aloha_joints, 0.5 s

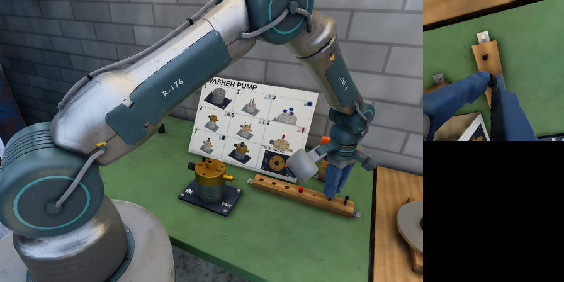R joints 37 55 83 0 41 -95, 542 -386 57, 1 -1 -100, -85 53 -1, 9. Torso joints 253. Base. Camera -146 -342 601, 77 37 -52, 43 -90 -2
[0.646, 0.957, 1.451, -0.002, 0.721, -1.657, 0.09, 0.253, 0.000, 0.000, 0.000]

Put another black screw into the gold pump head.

[0.584, 0.739, 1.683, -0.002, 0.716, -1.467, 0.07, 0.253, 0.000, 0.000, 0.000]
